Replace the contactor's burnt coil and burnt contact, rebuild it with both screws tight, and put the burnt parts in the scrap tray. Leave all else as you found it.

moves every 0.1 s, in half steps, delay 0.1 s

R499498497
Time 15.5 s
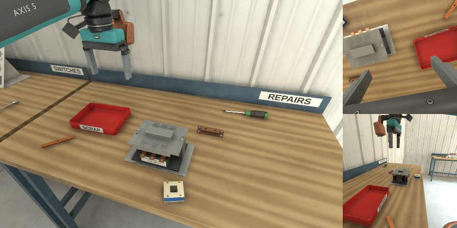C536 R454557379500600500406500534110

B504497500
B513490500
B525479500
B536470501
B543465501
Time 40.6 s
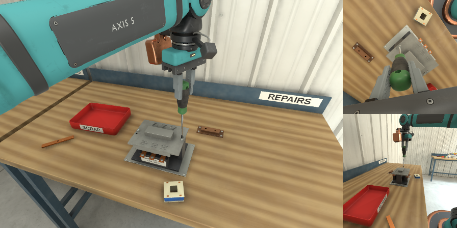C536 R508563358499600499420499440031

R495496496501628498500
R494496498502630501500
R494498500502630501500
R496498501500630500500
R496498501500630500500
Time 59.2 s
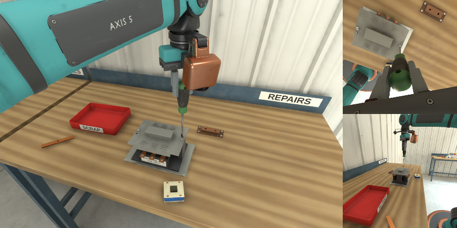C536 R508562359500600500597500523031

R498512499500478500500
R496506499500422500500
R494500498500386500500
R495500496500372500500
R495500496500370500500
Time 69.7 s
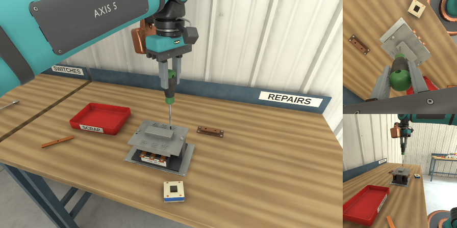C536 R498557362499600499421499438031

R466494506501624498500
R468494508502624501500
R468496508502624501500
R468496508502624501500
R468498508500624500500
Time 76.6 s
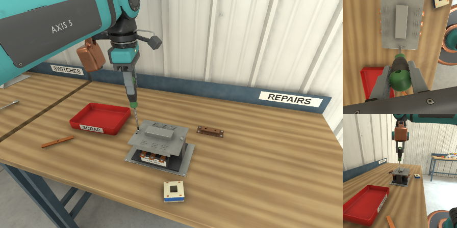C536 R470565371500600500507500400031

R498488499500440500500
R499486497500508500500
R499488496500568500500
R499494496500610500500
R499496496500626500500
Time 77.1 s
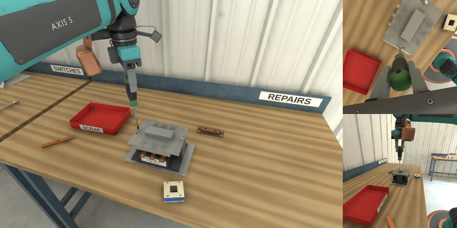C536 R470564371500600500536500407031

R499496496500628500500
R499496496502628501500
R499498496502628501500
R497498495502630501500
R497498495500630500500
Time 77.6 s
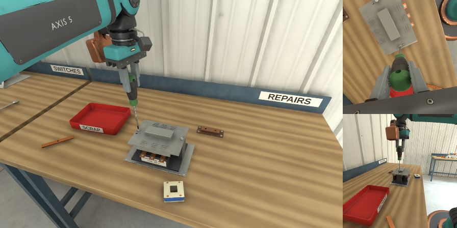C536 R470563371500600500441500419031

R497496497500630500500
R497496497500630500500
R496496499500630500500
R496498499500628500500
R496498499501628498500
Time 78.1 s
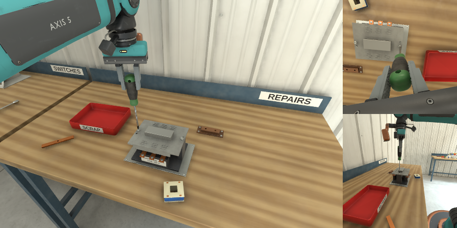C536 R470563370499600500400499509031

R496498499501630498500
R496496499500630500500
R498498499500630500500
R500498500500630500500
R500498500498630499500
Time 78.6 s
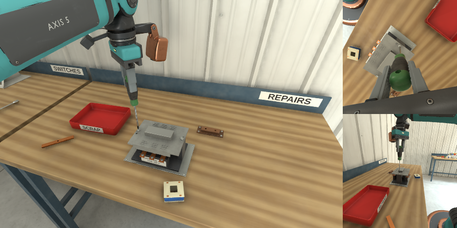C536 R469563370500600501455499589031

R497496501500630500500
R499498502500628500500
R500498500500628500500
R500498500499630502500
R500496500499630502500
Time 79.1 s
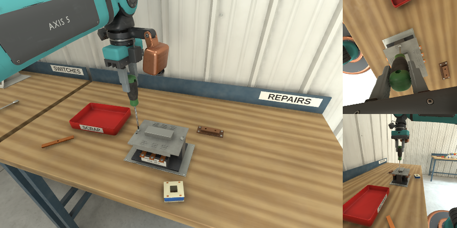C536 R469564371500600500552500585031

R500500500500610500500
R501508498500566500500
R501514498500506500500
R499510497500442500500
R497502497500398500500
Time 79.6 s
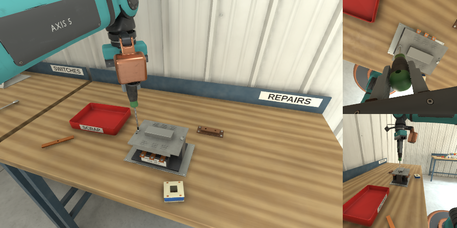C536 R469565371500600500594500534031

R497502497500376500500
R497502495500370500500
R497502495500368500500
R497502495500368500500
R499502496498368499500
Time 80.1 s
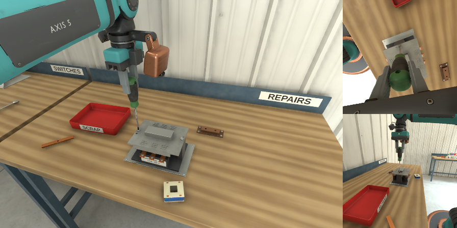C536 R469565371500600501533500594031

R499502496498368499500
R500502494500368500500
R502502494500368500500
R502502494500368500500
R501502496498368499500
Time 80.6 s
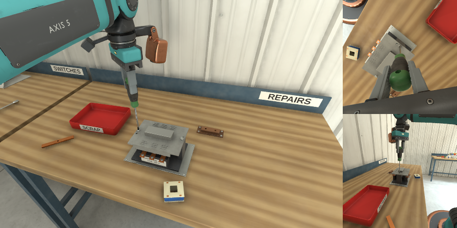C536 R469565370500600500436500577031

R501502496498370499500
R503502497500370500500
R503502497499368502500
R503502499500368500500
R503502499498368499500
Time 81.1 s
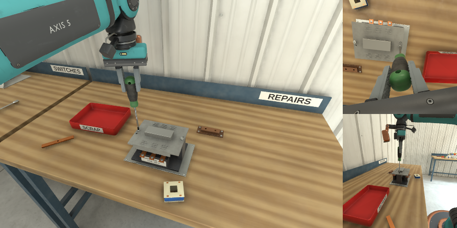C536 R470565370500600500401500486031

R500502500498368499500
R502502501500368500500
R500502500500368500500
R500502500500370500500
R500502500498370499500
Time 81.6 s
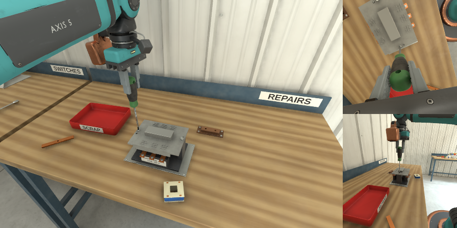C536 R470565370500600500460500408031

R499502502498368499500
R500502500498382499500
R500502500500422500500
hold
hold
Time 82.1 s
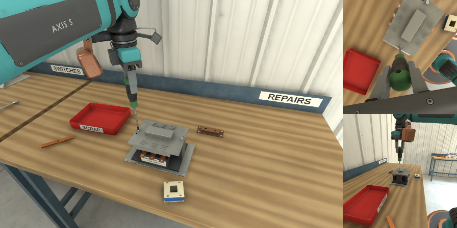C536 R470565371500600500548500412031

hold
R499494497
R499486497500506500500
R499486497500544500500
R499490496500588500500
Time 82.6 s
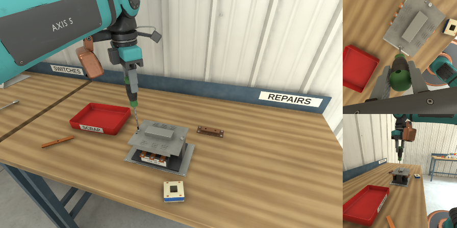C536 R470564371500600500549500413031

R499496496500618500500
R499496496500628500500
R499496496500630500500
R499496496500630500500
R497498495502628501500
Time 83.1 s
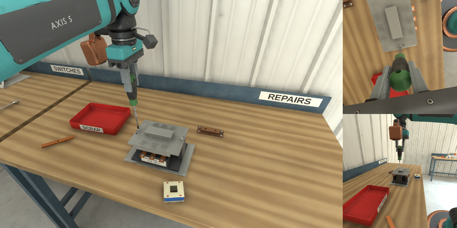C536 R470563371500600499460500408031

R497498495502628501500
R497498497500630500500
R497496497500630500500
R496498499500630500500
R497496497501630498500
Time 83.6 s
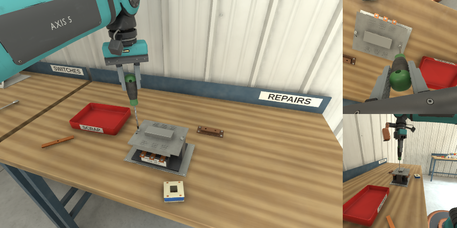C536 R470563370499600500401499486031

R496498499501630498500
R496498499500630500500
R496498499500628500500
R498496499500628500500
R498496499500630500500
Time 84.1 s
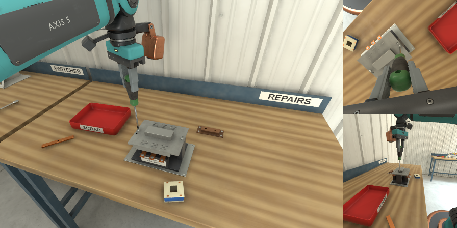C536 R469563370500600500436500577031

R497498501500630500500
R497498501500630500500
R499498502498630499500
R500496500498630499500
R502498501500630500500
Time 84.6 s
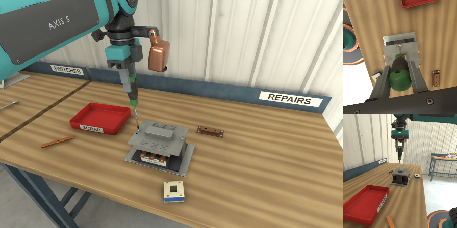C536 R469563371500600500533500595031

R500498500500628500500
R501498498500626500500
R501504498500592500500
R501512498
R501512498499478502500
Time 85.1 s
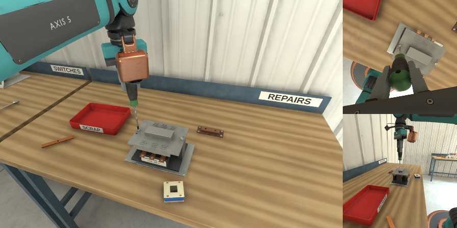C536 R469564371500600500594500534031

R499506497499422502500
R497504497500386500500
R497502497500372500500
R497502495500370500500
R497502495500368500500
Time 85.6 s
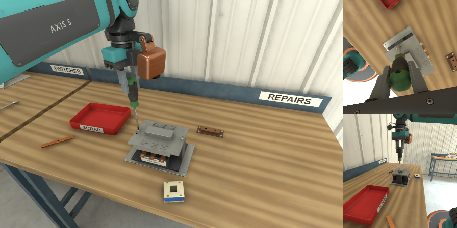C536 R469565371500600500553500585031

R497502495500368500500
R497502495500368500500
R499502496498368499500
R499502496499368502500
R502502494499368502500
